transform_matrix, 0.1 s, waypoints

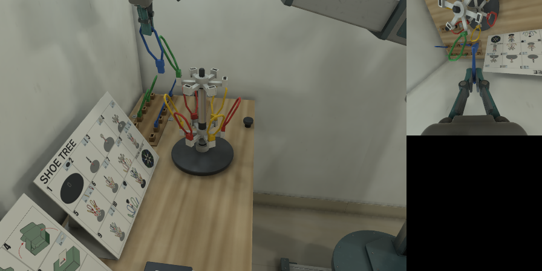R 915 25 492, 10 -34 -94, 14 93 -33, 5. Base. Camera 652 834 749, 12 -80 -59, -99 -14 -1
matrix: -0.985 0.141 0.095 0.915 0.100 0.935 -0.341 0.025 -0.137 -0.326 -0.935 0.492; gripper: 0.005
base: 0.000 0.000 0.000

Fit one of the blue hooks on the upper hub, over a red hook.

matrix: -0.941 0.335 0.057 0.861 0.284 0.869 -0.405 0.035 -0.185 -0.365 -0.913 0.497; gripper: 0.000
base: -0.001 0.000 0.000
